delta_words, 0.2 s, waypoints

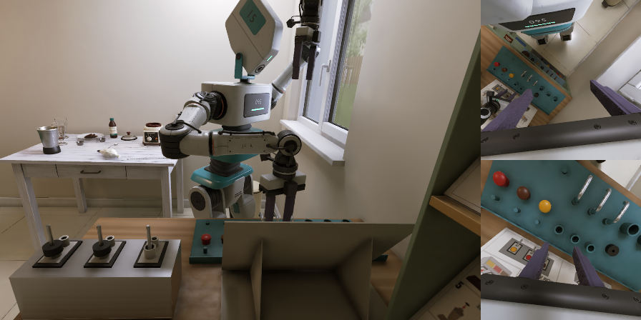R 134 424 636, -1 100 1, 89 0 45, 54. L 246 -7 1023, 0 100 0, 59 0 81, 128. Base. Camera 539, 2 33 94, 100 -5 0

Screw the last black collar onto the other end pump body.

R right 48 down 19 away 19 ccw 7 L right 0 tipaway 0 B500500500
